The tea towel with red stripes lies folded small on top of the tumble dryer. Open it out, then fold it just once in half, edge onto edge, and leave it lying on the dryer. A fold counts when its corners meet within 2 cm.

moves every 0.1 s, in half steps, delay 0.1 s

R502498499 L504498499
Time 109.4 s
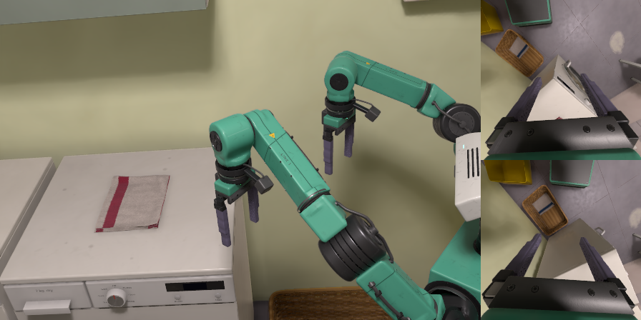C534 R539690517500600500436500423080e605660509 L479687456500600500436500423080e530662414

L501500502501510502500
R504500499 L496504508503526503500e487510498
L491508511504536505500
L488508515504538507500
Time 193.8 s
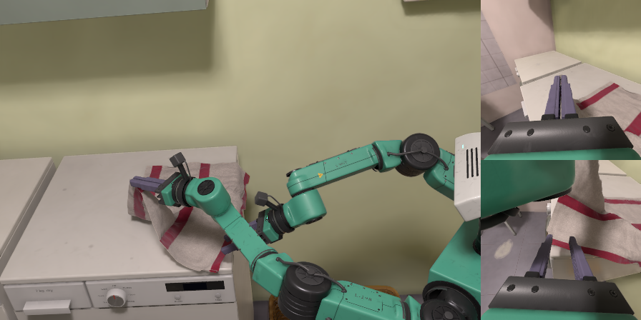C534 R466723486414550510512501599034e583680506 L413686507415514551552499586001e509696421

R503498501
hold
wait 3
R494510500502502506494 L499498492497508497500
R483524499503502509500 L493500485494514494500
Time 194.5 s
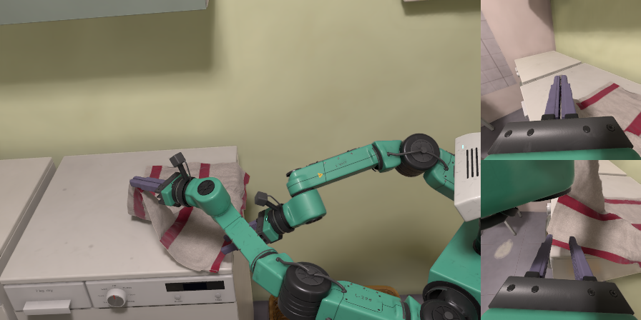C534 R465723486414550510512501599034e583680506 L413686507415514551552499586001e509696421

R478530497503502509500 L489500480494516494500
R478530499501504510500e480526484 L493498485494514496500
R480530503501504510500e479532488 L499496492497508497500
R482528502503504508500e480538490
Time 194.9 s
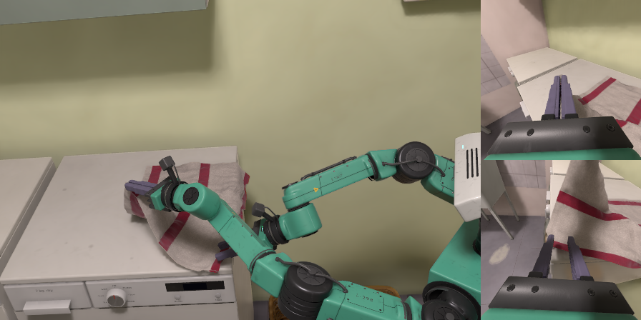C534 R461729486411544512514500599028e580683502 L410686504422520559560500580001e510693419

R485524501e484534491
R491520499501502504500e487528494
R496510499
hold
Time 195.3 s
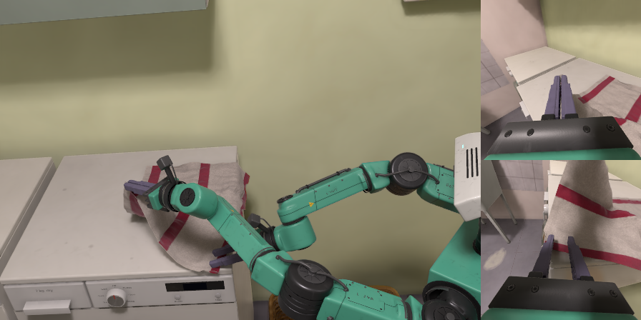C534 R457735486410541514515499599028e576689501 L410686504423521560561500579001e510692419

R504500501
hold
hold
hold
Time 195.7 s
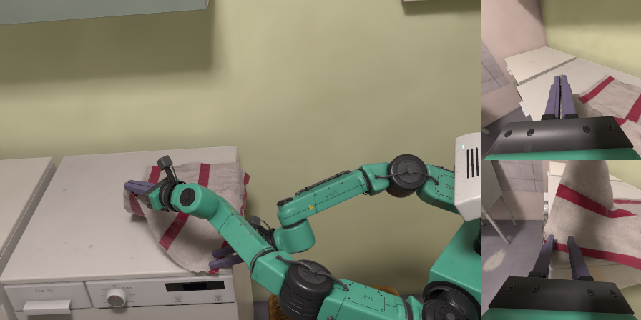C534 R456735486410540515516499599028e576690500 L410686504423521560561500579001e510692419

hold
L506498500
hold
L506498500
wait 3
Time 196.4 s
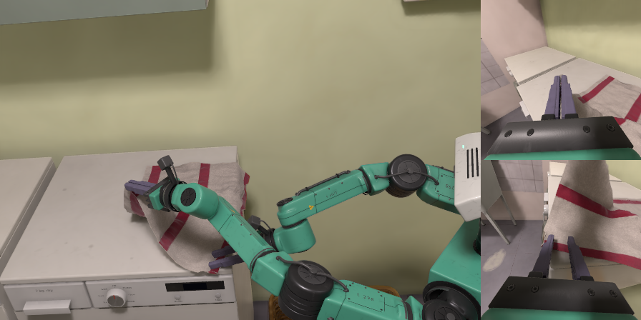C534 R456735486410540515516499599028e576690500 L410686504423521560561500579001e510692419

R504502499499500498490
R502504499497500499490
R503504501497500499490
R505502503499500498491
R510494509501502497491e503506516
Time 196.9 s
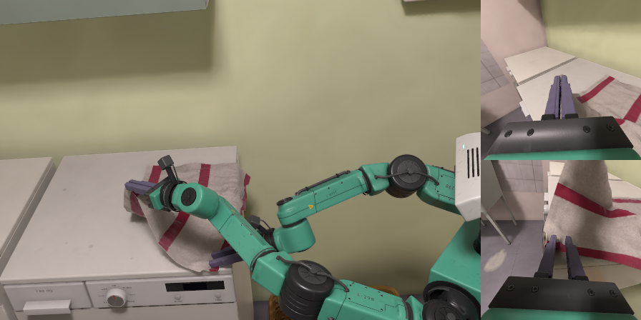C534 R456736486410540514516500599018e576690501 L411686504423521560561500579001e510692419

R517482518500504500495
R523468530500504500500
R526462533500504500500 L506496500
R520472523500504500500
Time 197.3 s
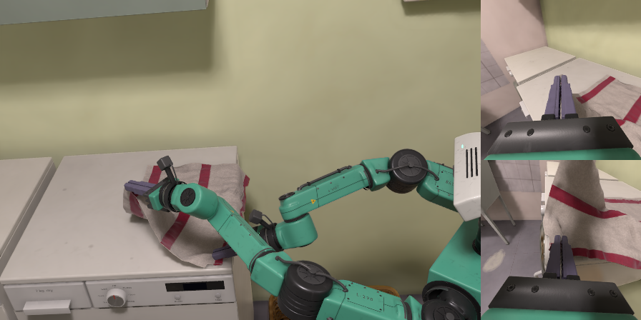C534 R459732490410541516518500598002e578688505 L410686504423521560561500579001e510692419

hold
hold
hold
hold
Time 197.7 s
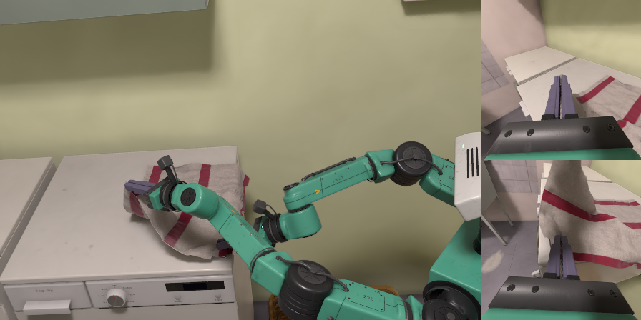C534 R461729493411541518519500598002e580686507 L410686504423521560561500579001e510692419

hold
R511472521501502502500 L497500492500496500500
R520446542501504504500 L490504484500490500500
R525432555499504504500 L488506483501488502500
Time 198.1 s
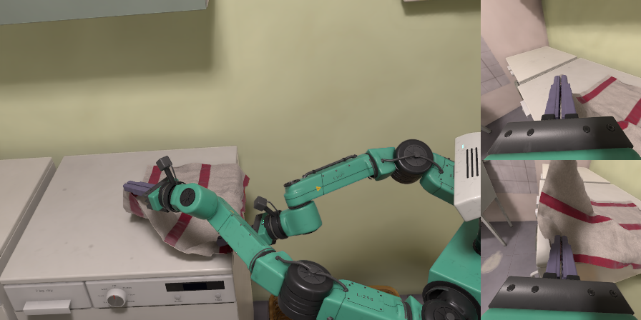C534 R462726496410540519520500598002e581685508 L409686503421521558560500580001e510693419

R524430559499504504500 L488504483501488502500
R516432566502506506500 L485504482500488500500
R510436573503508508500 L487506481500486500500
R505440577501508510500 L487506481500486500500
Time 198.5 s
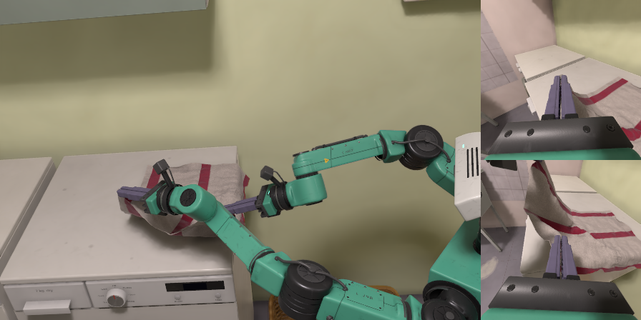C534 R466712509410537522524500597002e588680515 L405688499416521551552500585001e510694420

R503442577501510510500 L488506483500488500500
R500444580503510509500 L494502489
R498446581504510511500
R492454583504510511500
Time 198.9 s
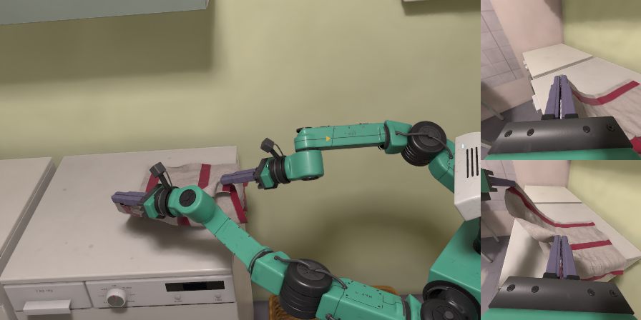C534 R465700526409530529530500595002e591680519 L403689497413521545546500589001e510695422

R487460585504510511500
R483468580504508511500
R482472572504506511500 L504498499
R486478560504506511500
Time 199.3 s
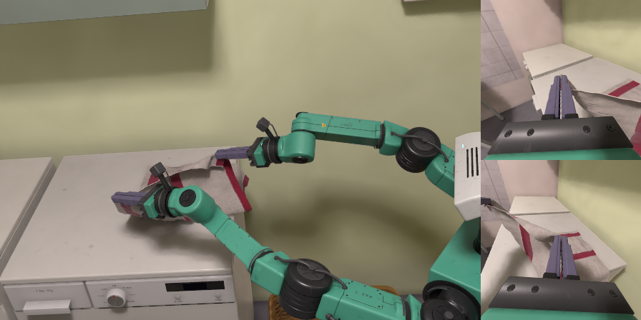C534 R462692543409523535536500593002e589685519 L403689497413521545546500589001e510695422

R492484545503506509500
R499490523
hold
hold
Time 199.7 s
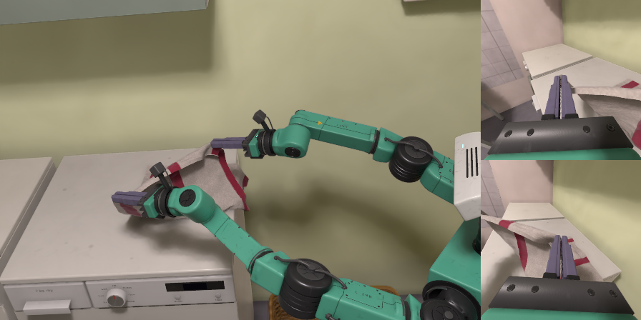C534 R459689551409518538539501592002e585690517 L403689497413521545546500589001e510695422

R504498501
hold
hold
hold
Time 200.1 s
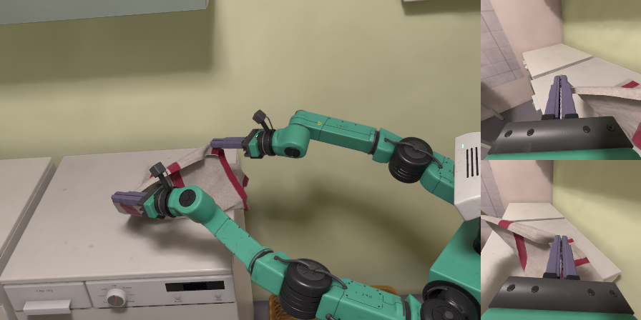C534 R459689551409518538539500592002e584690517 L403689497413521545546500589001e510695422

R506496500 L506496498
R506490500e497494497 L506490498e502490506
R506482500e497486497 L503482497e502482506
R506474500e497478499 L506474498e502476506
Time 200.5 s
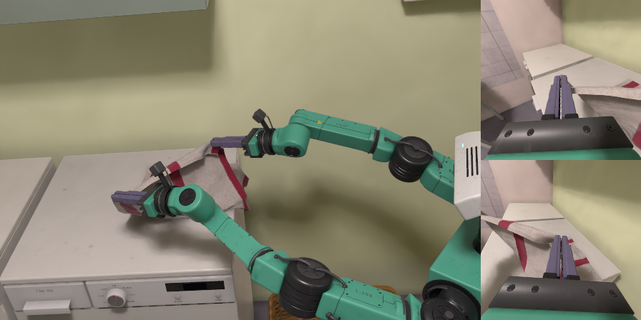C534 R459688551409517538539500592002e584690517 L403688497413521545546500589001e510694422

R506470500e497474499 L506468498e502472506
R506462500e497466499 L504460499e503464508
R506456500e497462497 L504454499e503458508
R506448500e494460496 L506448498e504456511
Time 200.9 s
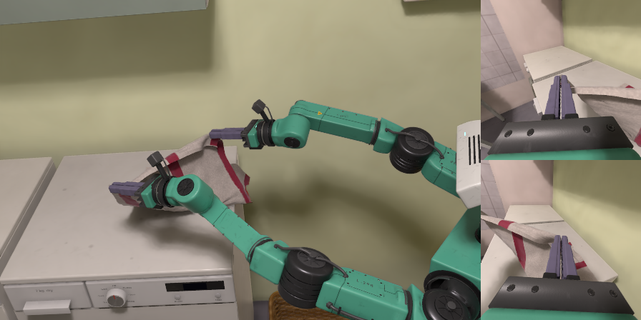C534 R459681551409517538539500592002e584683517 L403681497413521545546500589001e510687422

R506446500e494462494 L506448498e504458511
R506450498e494462496 L503450497e504460511
R506456498e497462497 L503454497e501460508
R506458498e497462497 L504458499e500462506
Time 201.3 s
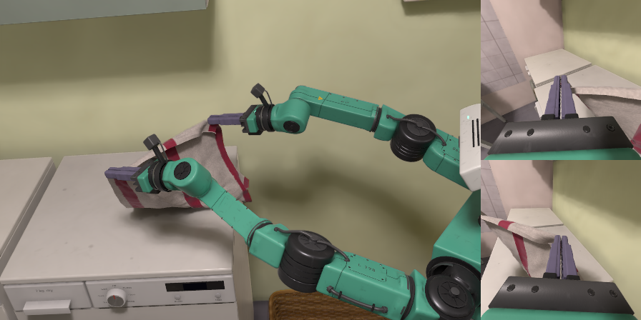C534 R459670551409518538539501592002e584674516 L403670497413521545546500589001e511677423

R506456500e497462497 L506456498e500462506
R506460500e497464497 L505458496e499462504
R506458498e497464497 L505456496e502462506
R506458498e497464497 L503458497e501462508
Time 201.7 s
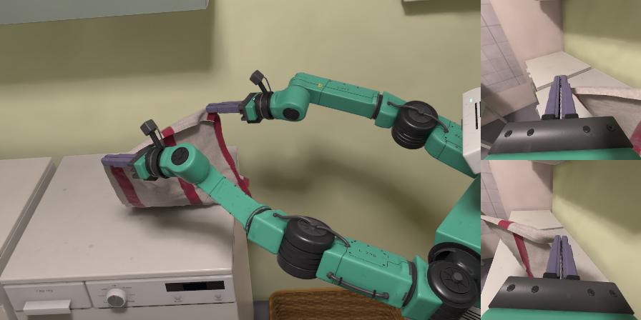C534 R459662551409518538539500592002e584665516 L403661497413521545546500589001e511669423

R506458500e497464497 L506460498e500462506
R506460500e497464497 L506460498e500464506
R506460500e497464497 L505458496e500464506
R506460498e497466499 L505460496e500464506
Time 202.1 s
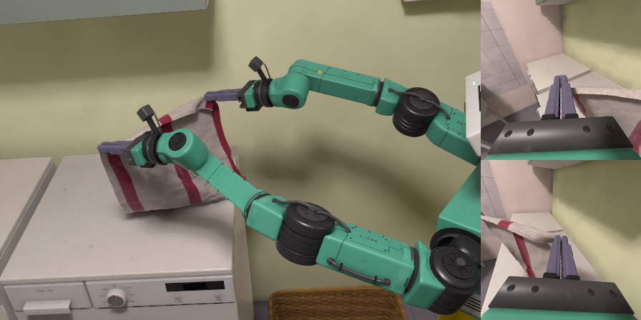C534 R459653551409517538539501592002e584656516 L403653497413521545546500589001e511660423

R506456498e495464497 L506456498e501462508
R506454500e497460497 L506452498e503458509
R508454499e497460497 L506456498e503458508
R508458499e497464497 L506458498e503462508
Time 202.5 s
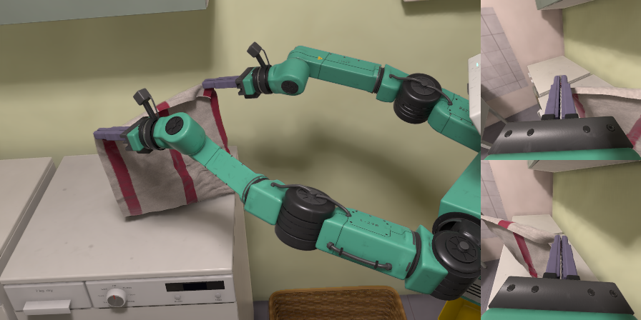C534 R459644551409517538539501592002e584647516 L403643497413521545546500589001e511651423

R506460500e495466497 L506460498e501466508
R506458500e495464497 L505456496e501464508
R506460500e497464499 L505460496e500464506
R508458497e497464499 L506458498e501462508
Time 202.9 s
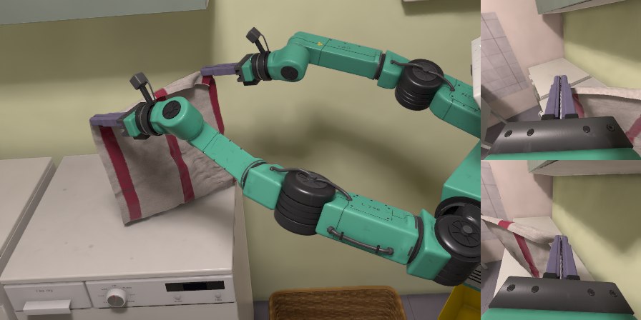C534 R459635551409518538539500592002e584639516 L403635497413521545546500589001e511642423

R508458497e497464497 L506458498e503460508
R508460499e497466497 L506460498e500464506
R506458500e495466497 L506458498e501464508
R506458500e495462497 L505456496e500462506
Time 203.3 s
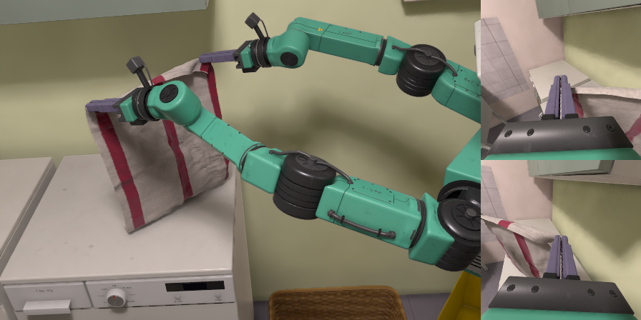C534 R459627551409517538539500592002e584630516 L403626497413521545546500589001e511634423

R506456500e497460497 L506456498e503458508
R508454499e497460497 L506458498e503460508
R508456497e497462497 L508456497e503462508
R508458499e497464497 L507458496e500464506
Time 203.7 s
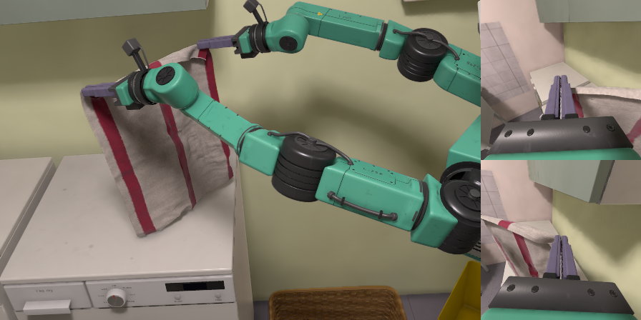C534 R459617551409518538539501592002e584621516 L403617497413521545546500589001e511624423

R508462499e497466499 L505462496e500464506
R508468499e499466503 L506470498e499468503
R508478499e498474501 L506476498e499476503
R506488500e497488499 L506486498e500488506
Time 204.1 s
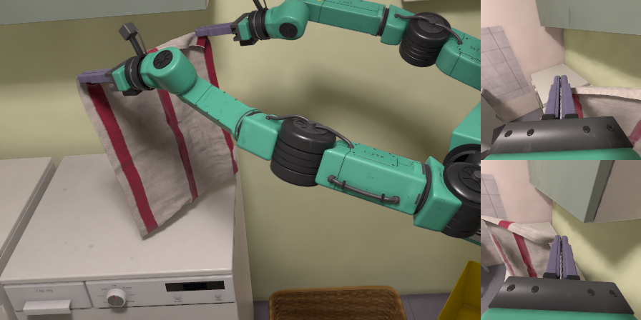C534 R459610551409517538539501592002e584612517 L403610497413521545546500589001e510616422

R506494500 Le501498508
hold
R508498499
hold
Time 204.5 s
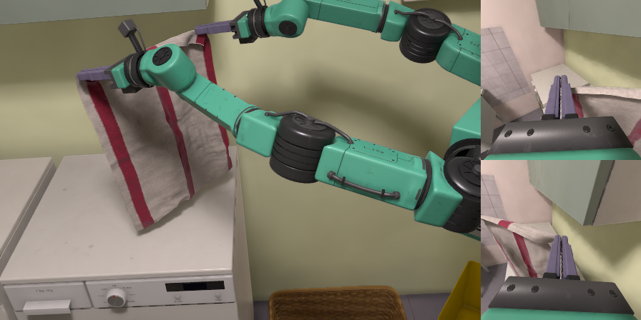C534 R459610551409518538539501592002e584610517 L402609497413521545546500589001e510614422

hold
hold
hold
hold
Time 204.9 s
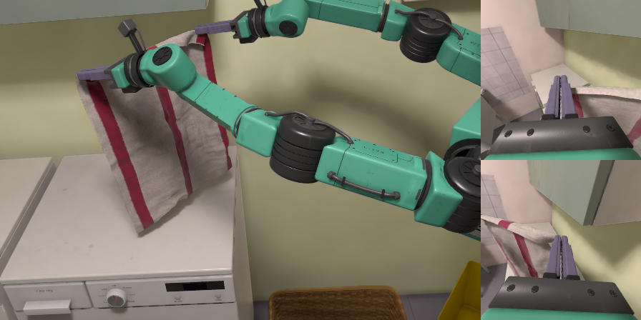C534 R459609551409517538539500592002e585610517 L403609497413521545546500589001e510614422

hold
hold
hold
hold
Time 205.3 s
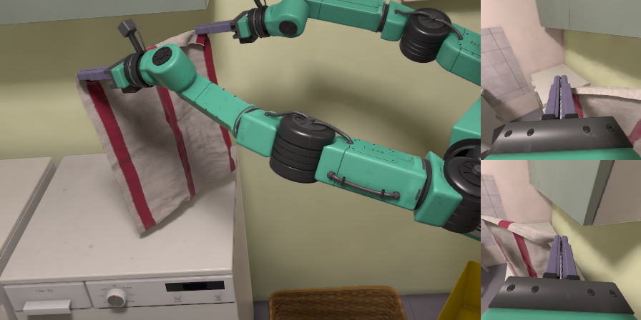C534 R459609551409517538539501592002e585610517 L402609497413521545546500589001e510614422

hold
hold
hold
hold
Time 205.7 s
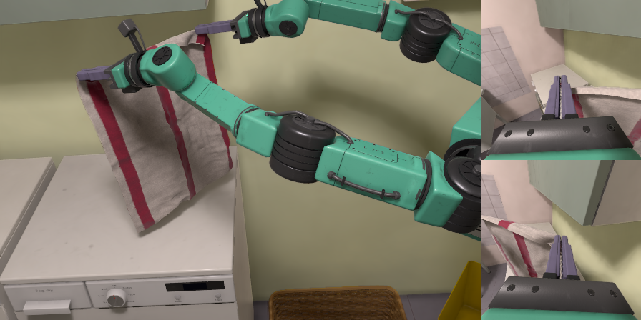C534 R459609551409517538539501592002e585610517 L403609497413521545546500589001e510614422

hold
hold
hold
hold
hold
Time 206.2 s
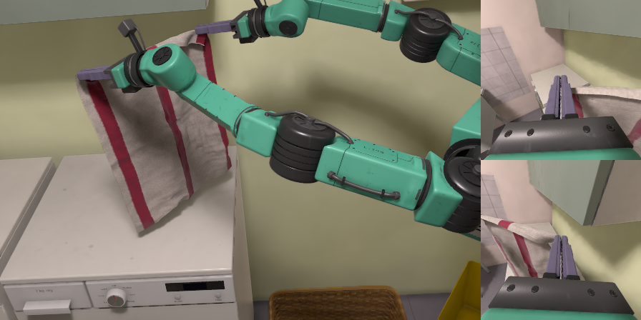C534 R459609551409517538539501592002e585610517 L403609497413521545546500589001e510614422

hold
hold
hold
hold
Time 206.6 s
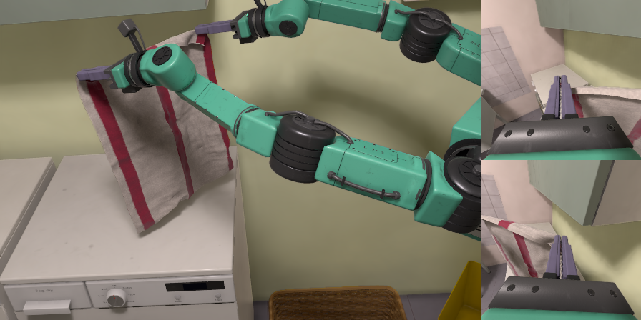C534 R459609551409517538539501592002e585610517 L403609497413521545546500589001e510614422

hold
hold
hold
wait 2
R503512503502500499500 L503502503
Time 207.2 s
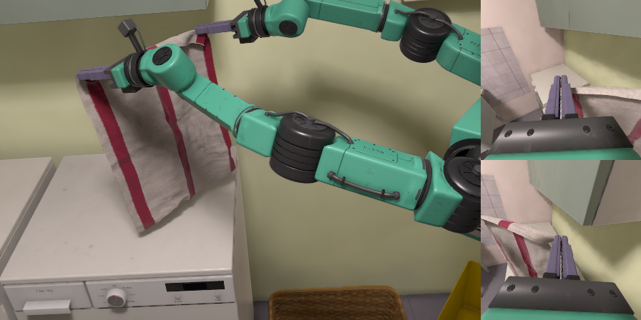C534 R459609551409517538539501592002e585610517 L403609497413521545546500589001e510614422

R501526508 L503504508
R501538510 L504504511
R504544507 L508502510
R508544504 L511506507
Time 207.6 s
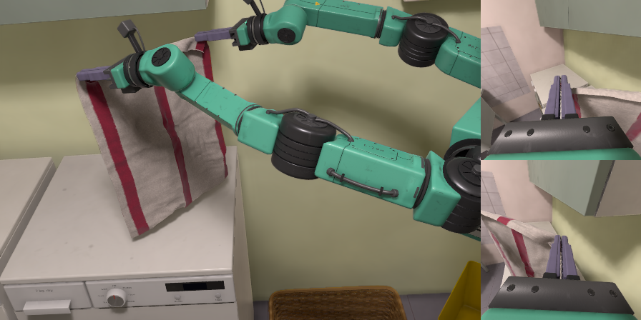C534 R458616553409518538538500592002e584613517 L402610499413521545546500589001e511615425

R510540499500502500500 L511512502
R512538492499502496500 L513522494499500498500
R514536487497500492500 L515532489498500494500
R520536483497500491500 L520538483497500492500
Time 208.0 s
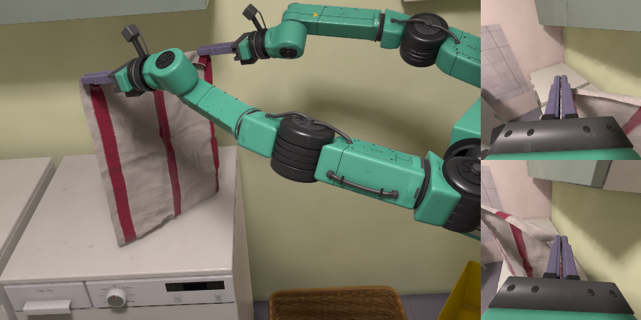C534 R458625553410519538539500592002e585613519 L403614499413522545546500589001e510616424

R525538479497500491500 L525540479495500491500
R532542470497500491500 L533542472495500491500
R541544465495500491500 L538542464495502491500
R548546456495500491500 L545546457495502491500
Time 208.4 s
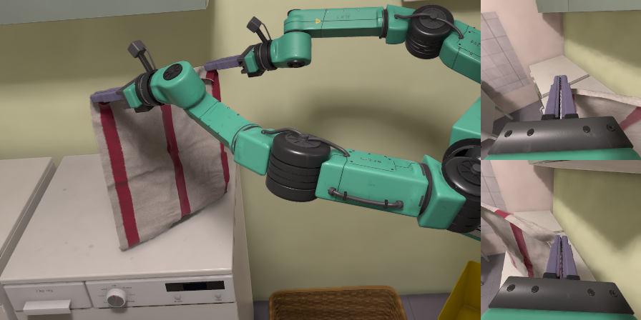C534 R463634548411526537538499592002e588610522 L408623495415528544546500589001e508617414

R552546453497500491500 L547546452495500491500
R550548454496500489500 L549550452495500491500
R548552454494500489500 L548552454495502491500e507508439
R546554455495500491500e512492504 L547554457495500491500
